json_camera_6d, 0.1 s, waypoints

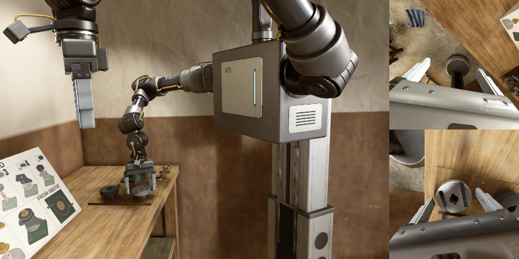R -229 252 1201, 3 99 17, -94 9 -33, 98. L -188 -21 480, 4 99 16, -42 -13 90, 110. Base. Camera 489, -4 -99 -16
{"right": {"position": [-0.229, 0.252, 1.201], "rotation": [0.340, 0.144, -0.929, -0.940, 0.089, -0.330], "gripper": 0.098}, "left": {"position": [-0.188, -0.021, 0.480], "rotation": [-0.908, 0.100, -0.407, -0.418, -0.134, 0.899], "gripper": 0.110}, "base": [0.000, 0.000, 0.000]}

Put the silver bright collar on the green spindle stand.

{"right": {"position": [-0.229, 0.252, 1.201], "rotation": [0.343, 0.143, -0.928, -0.939, 0.085, -0.334], "gripper": 0.075}, "left": {"position": [-0.187, -0.021, 0.479], "rotation": [-0.908, 0.100, -0.407, -0.418, -0.134, 0.899], "gripper": 0.110}, "base": [0.000, 0.000, 0.001]}
